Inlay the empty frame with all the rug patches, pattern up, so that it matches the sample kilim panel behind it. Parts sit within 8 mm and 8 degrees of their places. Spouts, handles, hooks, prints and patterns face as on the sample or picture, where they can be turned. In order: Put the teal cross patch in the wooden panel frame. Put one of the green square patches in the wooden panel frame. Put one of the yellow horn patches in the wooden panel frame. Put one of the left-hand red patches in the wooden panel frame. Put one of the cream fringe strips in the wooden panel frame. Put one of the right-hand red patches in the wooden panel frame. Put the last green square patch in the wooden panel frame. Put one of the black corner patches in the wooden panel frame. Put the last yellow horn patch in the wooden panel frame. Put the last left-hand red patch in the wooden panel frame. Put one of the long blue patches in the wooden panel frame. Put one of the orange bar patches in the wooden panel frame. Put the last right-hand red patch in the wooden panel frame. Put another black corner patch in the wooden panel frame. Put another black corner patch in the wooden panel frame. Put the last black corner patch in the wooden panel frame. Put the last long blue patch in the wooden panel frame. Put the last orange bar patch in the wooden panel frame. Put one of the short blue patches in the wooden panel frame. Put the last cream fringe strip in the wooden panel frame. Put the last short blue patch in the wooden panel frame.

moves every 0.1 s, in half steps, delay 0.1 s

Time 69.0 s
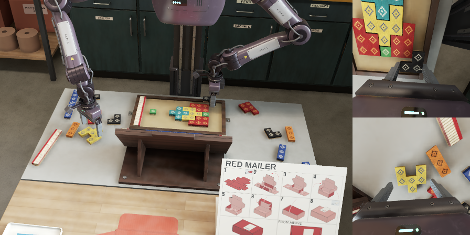C540 R418790574501600500429500570102e394663616 L552788622500600500508500600059e631691617

R500508502 L504512502
R502510502500500502500 L504516500
R502510502e505504488 L502516502
R502516502 L502514502498502502500
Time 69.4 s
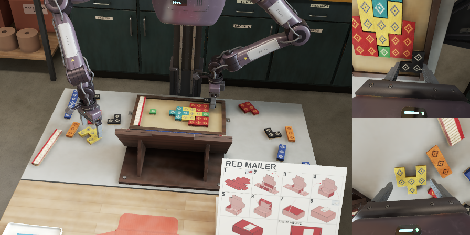C540 R418793574500600500429500570102e395664614 L553791622500600500508500600059e630691617

R502522502 L502512502
R502522502 L500510502500500500500
R502516502 L498506504
R500508502
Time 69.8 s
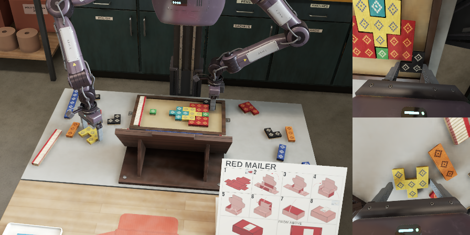C540 R418798574500600500429500570102e396667612 L552794622500600500508500600059e629692616

R500502500500500500484 L500502502500500500512
hold
hold
R502498502
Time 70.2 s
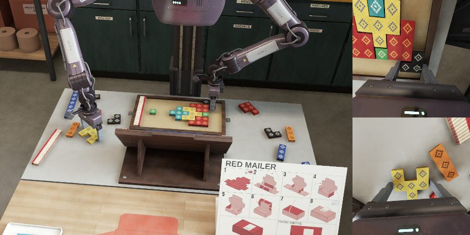C540 R418798574500600500429500570096e397667612 L552794622500600500508500600059e629692616

hold
hold
L502498506
R502488502498500500495 L502488506
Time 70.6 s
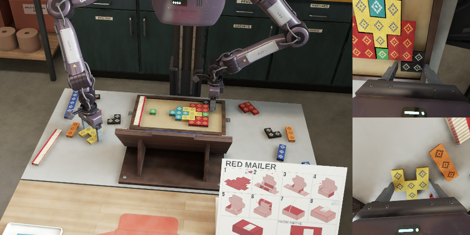C540 R418798574500600500429500570089e396667612 L552793622500600500508500600071e629692616

R502474502 L502478502
R504464504500496500500 L504468502500498500500
R513462507502490500500 L514464501500496500530
R533464515500474500500 L532474501500490500500
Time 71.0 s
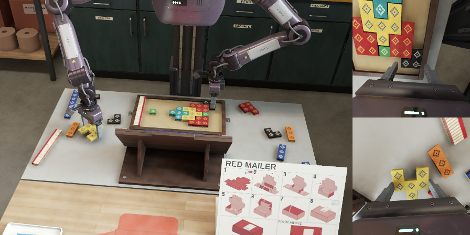C540 R419791575500600500426500568089e394663615 L553787622500600500507500600071e632689617

R556468524500456500500 L552490502500484500500
R573472532500444500500 L566498503498480500500
R583476535500436500500e505498484 L576500502498476500500
R587482537500430500500 L578500502500474500500
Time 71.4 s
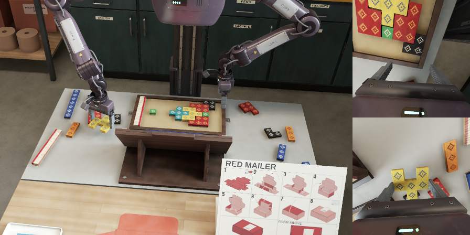C540 R434785581500600500405500533089e394661615 L567786622500600500492500600101e640678619

R585488537500430500500 L578500502500476500500
R585494539500432500500 L578500502500476500500
R585498537500432500500 L579500504500474500500
R585500537500432500500e530528453 L576506502500474500500
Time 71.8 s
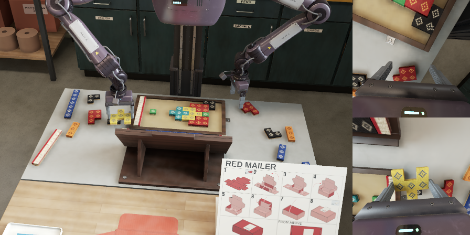C540 R453784589500600500402500479089e397666608 L584786623500600500472500596101e646665621

R585498537500430500500e536528447 L574512502500478500500
R585498537500430500500e544532446 L562514501500482500500
R583500537500432500500e552534446 L546514502500484500500
R583500537500432500500e560536443 L526512504
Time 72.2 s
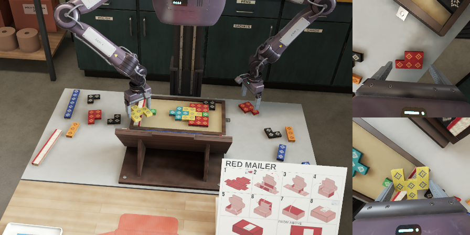C540 R472784596500600500427500432089e407673597 L598789622500600500458500591101e648659621

R583498537500432500500e570538444 L510510503500496500500
R581498538500432500500e578536448 L502506502
R577500536500436500500e583534453 L500502502
R565508531500446500500e575530464
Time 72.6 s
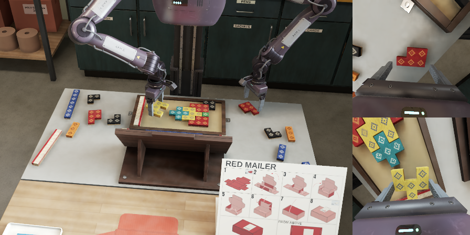C540 R491784604500600500471500404089e424681585 L600790623499600500456500590101e648659621

R550512524500458500500e560524477 L498500502
R529514514500476500500e537514487
R511514507500490500500
R500512504
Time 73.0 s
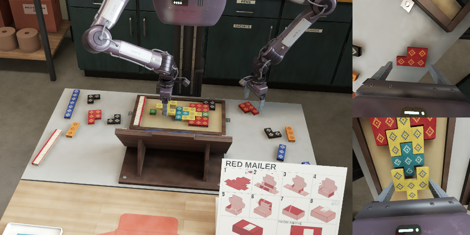C540 R498787607500600500492500400089e433685582 L600791623500600500456500590101e648659621

R498510502500500498500
R498508502
hold
R500500502
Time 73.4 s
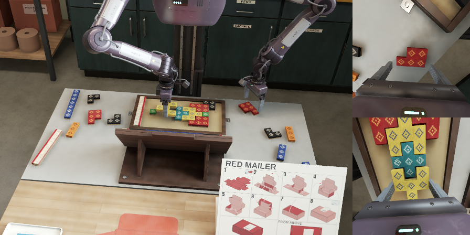C540 R498789607500600500492500400089e433685582 L600791623499600500457500590101e648659621

hold
hold
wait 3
R496500500 L494498502
R494500500
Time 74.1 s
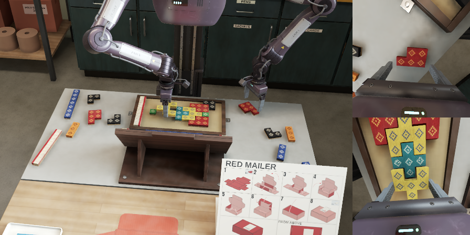C540 R498789607500600500492500400089e433685582 L600791623500600500457500590101e648659621

R496500502
hold
hold
R496506504 L498504502
R494512504498498500500 L498508500
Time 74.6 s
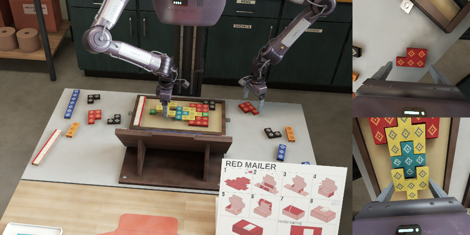C540 R498789607500600500492500400089e433685582 L599791623500600500457500590101e648660621

R496514504 L498508500
R498514502500500500500 L498510500
R498514500 L498518500
R500514502 L498524500500498498500
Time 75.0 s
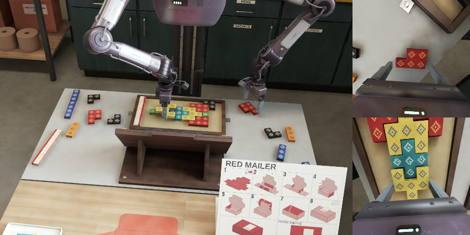C540 R497792608500600500492500400089e434686583 L599793622500600500457500590101e647662621

R500512504 L498522502
R500508504 L498516502
L500510502
R498500502500502500513 L500504502498500500485
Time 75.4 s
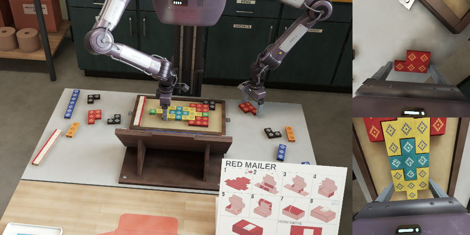C540 R498795608500600500492500400089e434687583 L599798622500600500456500590101e646666621

hold
R498500502 L498498502
hold
hold
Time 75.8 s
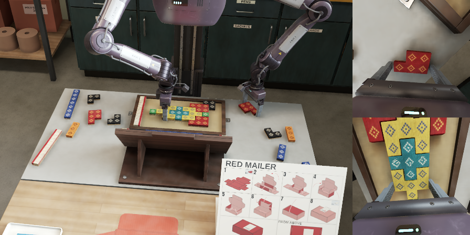C540 R498795608500600500492500400093e434688583 L599798622500600499456501590099e646666621

hold
L498498502500500500495
hold
R498498502
R498488502 L498488502
R496476500 L498476502
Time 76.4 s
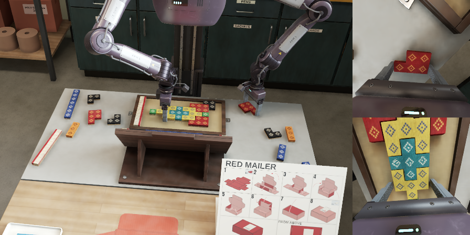C540 R498794608500600500492500400102e434687583 L599798622500600500456500590089e646665621

R492466503 L492466501
R484464505500504500460e482482495 L482460501500496500500
R459472509500516500460e458476505 L456462504500488500500
R431482512500526500460e432470524 L426470504500480500500
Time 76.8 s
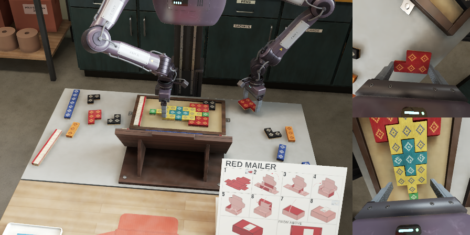C540 R495787608500600500489500401102e428683584 L597790622500600500453500588089e647661621

R409492517500534500500e404466554 L400474504500474500500e485546493
R397498518500540500460e387464589 L386476503500470500500
R391500521500542500460e390458607 L384482503500468500500
R391500521500542500472e407450612 L384488505500468500500
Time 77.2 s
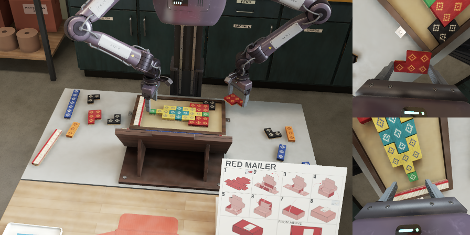C540 R475786612500600500462500408063e405675601 L574785622500600500436500577089e642674620

R395500518498540500500e425444610 L386494505500470500500
R395500516498540500500e442440603 L388498503500470500500
R393500517500542500500e459438586 L388500503500468500500
R393500519500542500500 L386500503500468500500
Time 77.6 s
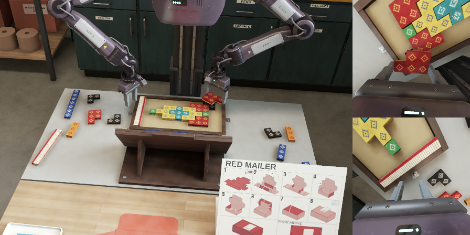C540 R451786616500600500435500424042e392662623 L549784623500600500419500559089e628694625

R393500519500540500500 L386500503500470500500
R395500518500540500500 L388498503500470500500
R395500518500542500500 L388498503500468502500
R397500518500542500500 L388500503498468502500
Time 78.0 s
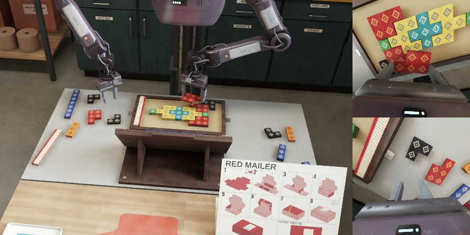C540 R427786620500600500414500449042e388650636 L523784624501600500407501538089e608709628

R397498518500540500500 L390500501498470502500
R397498518500540502500 L394498502500472502500
R397504518500540502500 L412504503500476500500
R403510518500540500500 L434512503500480500500
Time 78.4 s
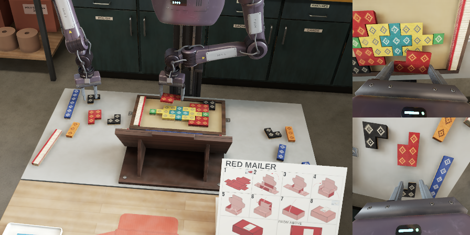C540 R403786623500600500402500478042e388644642 L499784624501600500401501516089e586716627

R421512514498532500500 L462514501500488502500
R441512511500524500500 L486514501
R467512509500514502500 L500512502
R488508503500506502500 L502508502
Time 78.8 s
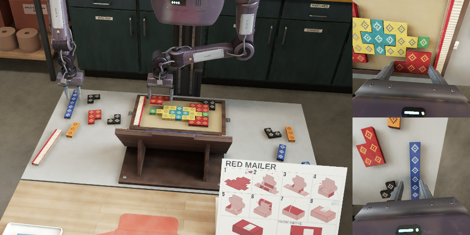C540 R386789626500600500400500501042e388645641 L491788624501600500400501508089e580716628

R496504504 L502506502
R500504502
hold
L500500502
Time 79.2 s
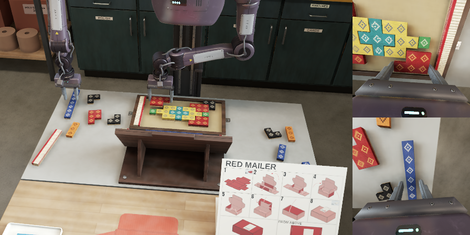C540 R386791626500600500400500502042e388647640 L491789624500600500400500508089e580716628

hold
hold
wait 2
L504498502
R504496502 L506500502
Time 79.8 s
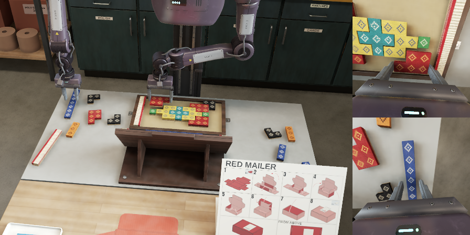C540 R386791626500600500400500502042e388647640 L491789624500600500400500509089e580716628

L506500502500498500500
hold
hold
hold
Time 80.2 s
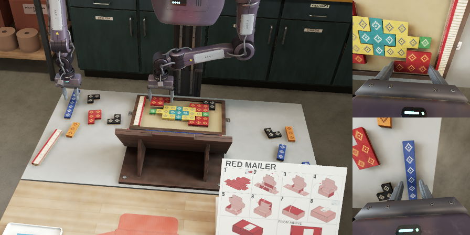C540 R386790626500600500400500502042e388646640 L492789624500600500400500508089e580716628

R502504502 L500506500
R502508500498502500500 L500512500
R502508500 L500514502
R502508502 L500512502
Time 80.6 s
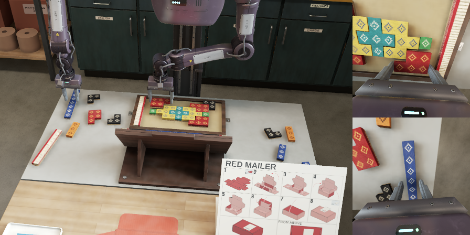C540 R386792626500600500400500503042e388648639 L491791624501600500400500508089e580716628

R502516502 L502514502
R502522502 L504514502
R502520500 L504510500
R502516500 L506508498
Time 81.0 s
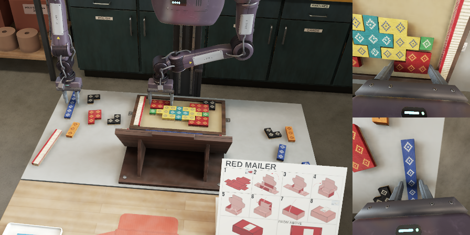C540 R386796626500600500400500503042e389652636 L491794624500600500400500508089e579716628

R502508502
R502502502500500500484 L504500502500500500513
hold
hold
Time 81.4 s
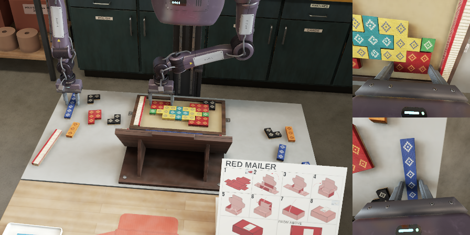C540 R386798626500600500400500503042e389653635 L492795623500600500400500508094e579716628

hold
hold
R502498502500500500495
R502496502 L502498500
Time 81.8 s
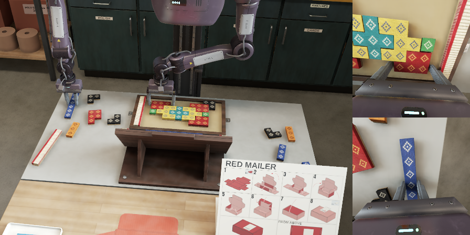C540 R386798626500600500400500503029e389653635 L492795623500600500400500508102e579716628

R502482502 L502488500
R502464502 L504476502
R500440502 L508466501
R502420502 L518464497498500500460
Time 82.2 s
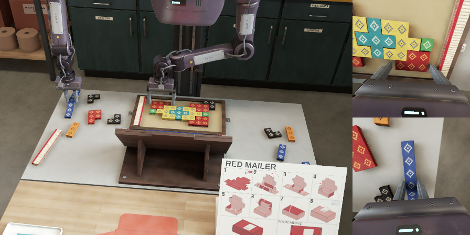C540 R386790626500600500400500503029e388646640 L492790623500600500400500508102e581716628

R508410501 L545472488498500500460
R518412503500496500500 L575482480500500500460
R544430502500486500500e514452547 L596490472
R573450504500476500500e513470535 L610496467500500500460
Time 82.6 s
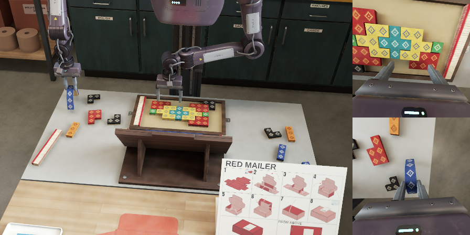C540 R390772626500600500400500498029e391632653 L507786619500600500400500508076e596714630

R594470502500468500500 L614500467500500500465
R607484504500464500500 L614500467
R611494505500462500500 L612500467e572452546
R611498505500462498500 L612500467
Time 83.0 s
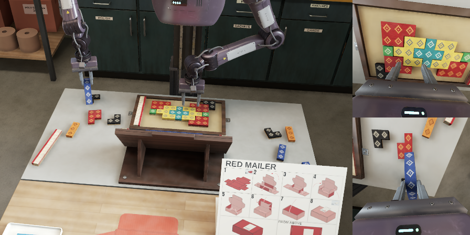C540 R413768627499600500404499472029e391630653 L532785611500600500400500508042e614705640

R611498503500464498500 L614500465500498500500
R611498505500464500500 L616502465
R613500505500462500500 L616500465e519462557
R613500505500462500500 L616500465e513468541
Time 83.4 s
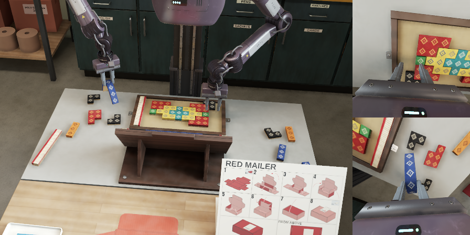C540 R437768628500600500416500445029e388640645 L557786604499600500400499507041e620695655

R611498503500464500500 L617500463e507476532
R611498505500464500500 L617500463e508482519
R613500505500462500500 L616500465e514484505
R611500505502462500500e537612411 L614500467500498498500
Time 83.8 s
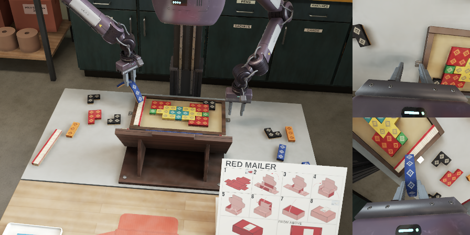C540 R462768628500600500435500424029e390660631 L583786596499600500400499507041e623690659

R603500504502466500500 L606500467
R593500503500468500500e567620459 L598500470
R579498506500472500500e567612505 L582500475
R559498507500480500500e561592533 L561498483
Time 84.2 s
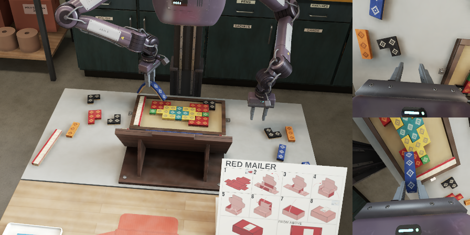C540 R483768628500600501456501410029e404685621 L604786589500600500400500506041e628687656

R547500506498484500500e560576543 L549498488
R542502503498484500500e564572553 L545498488
R544500500500484500500e571568589 L545498486
R548500502500482500500e576554626 L549502486
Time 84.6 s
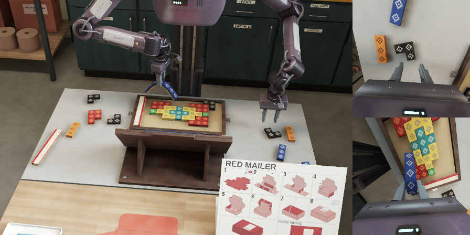C540 R494768629501600500467501406029e418701635 L615786585500600500400500506041e630685653

R551500506498482500500e576534620 L553506486
R551500506498482502500e567524581 L557506485
R552500502498480500500e558516544 L557506483
R554498502500478500500e547516516 L557508481
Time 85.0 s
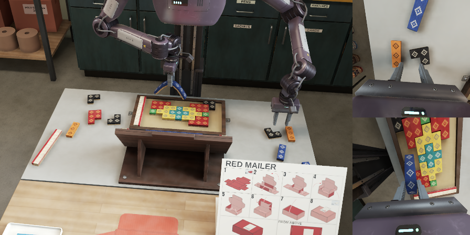C540 R506768630500600500481500402029e433708654 L628787582500600500400500506041e633685649

R554498500500480500500e538514501 L555512482
R536502501500488498500e519512484 L537510487
R516508501500494498500e502508478 L516508497
R502508504e492504477 L502506502
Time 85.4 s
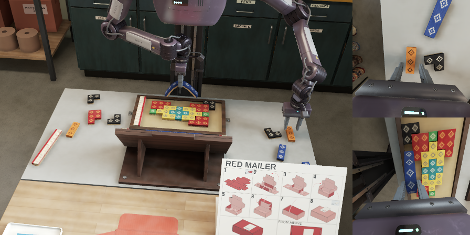C540 R515769629500600500491500400029e438710652 L637790579500600500400500506041e634685645

R496508504e490502479 L498502502
R496508502e495502482
Re499502492
hold
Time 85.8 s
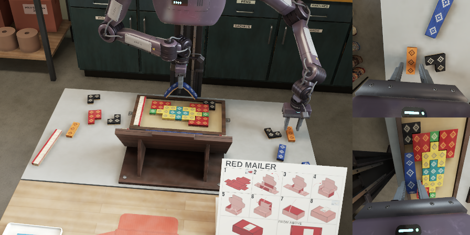C540 R514770629500600500491501400029e436710649 L637790579500600500400500506041e634685645

R500500502
hold
hold
hold
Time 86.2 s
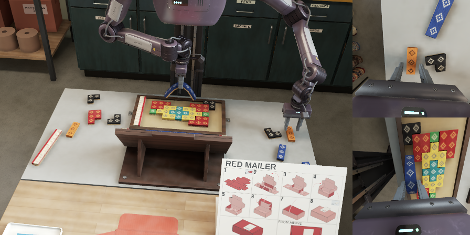C540 R514770629500600501491501400029e436710649 L637790579500600500400500506041e634685645

hold
R496500502 L496498502
R494500502 L494498502
hold
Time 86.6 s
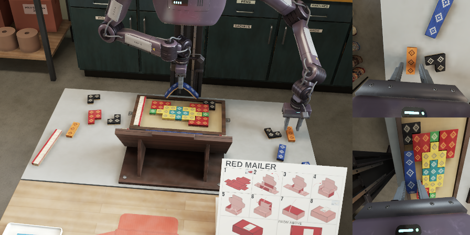C540 R514770629500600501492501400029e436710648 L636790579500600500400500506041e633685645

hold
hold
R502508504498500500500 L498502500500498500500
R504520504 L498506500
